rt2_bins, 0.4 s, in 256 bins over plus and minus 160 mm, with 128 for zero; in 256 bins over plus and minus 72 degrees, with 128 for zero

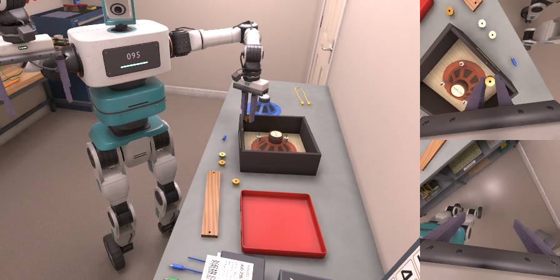R 297 -325 360, 0 0 -100, 0 -100 0, 128. L 370 360 140, 1 1 -100, -96 -27 -1, 25. Base. Camera 1123 -366 717, -68 49 -55, 57 82 2

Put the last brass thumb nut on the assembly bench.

0 128 128 128 128 128 128 0 107 61 103 128 128 82 228 128 128 128
